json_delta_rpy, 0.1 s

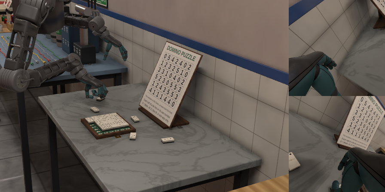R 254 -48 48, 8 -1 -100, 100 -6 8, 18, tips 17 24 107, 17 70 108, 6 43 74, -10 40 66. L 295 352 155, 0 0 -100, -100 0 0, 96, tips 15 12 123, 21 -106 124, 4 -106 125, -13 -107 122. Camera 586 -1941 755, -5 94 -34, 100 6 2

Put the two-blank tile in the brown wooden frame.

{"right": {"position": {"x": -0.5, "y": 25.3, "z": -1.3}, "rotation": {"roll": 0.1, "pitch": 0.9, "yaw": -4.3}}}
